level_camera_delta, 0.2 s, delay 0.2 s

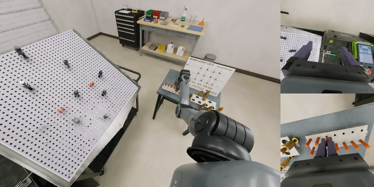R 383 741 627, 0 100 0, -86 0 50, 10. L -325 273 -187, 0 100 0, -51 0 -86, 94. Base. Head -60 52. Camera 1611, 0 79 61, 100 0 0

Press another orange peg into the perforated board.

R433482497505500501490 L500500500 B500500500 E501500
